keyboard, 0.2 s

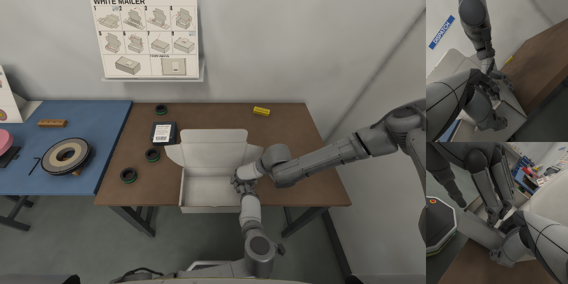R 133 748 346, 7 100 0, -100 7 3, 22, tips 16 33 133, 25 71 135, 6 73 134, -11 73 131. L 119 701 260, -16 88 45, -15 43 -89, 60, tips 12 -13 134, 25 -91 136, 6 -89 136, -11 -89 131. Base. Head 0 52. Camera 781, 0 78 62, 100 0 0

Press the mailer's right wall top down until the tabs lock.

R> d1 r36 j1 z6 middle 0 -1 1 ring 0 -1 0 L> x15 index 0 1 0
